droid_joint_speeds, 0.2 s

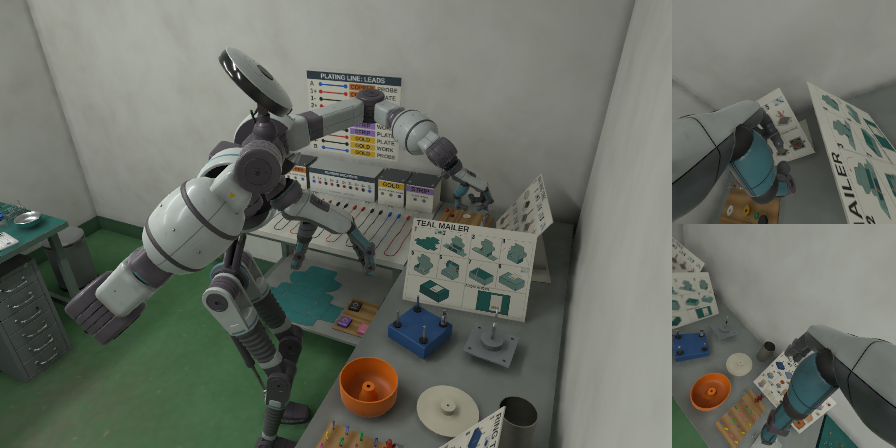R joints 123 111 -63 123 100 -92 14, 348 -579 574, 1 0 -100, 100 0 1, 119, tips 21 -14 152, 30 130 154, 6 130 155. L joints 112 49 -101 108 54 -68 71, 760 189 284, 3 3 -100, -100 -5 -4, 13, tips 24 -34 133, 26 -82 135, 9 -54 93. Torso joints 524. Base. Camera 460 -1360 1127, -11 86 -51, 99 11 -3

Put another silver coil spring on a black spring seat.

[0.00, 0.00, 0.01, 0.00, 0.00, 0.00, 0.00, 0.00, 0.000, 0.000, 0.000, 0.000, 0.000, 0.000, 0.000, 0.000, 0.000, -0.01, 0.29, -0.05, -0.27, 0.23, 0.48, -0.69, 0.89, 0.000, 0.000, 0.000, 0.000, 0.000, 0.000, 0.000, 0.000, 0.000, -0.001, 0.000, 0.000, 0.00]
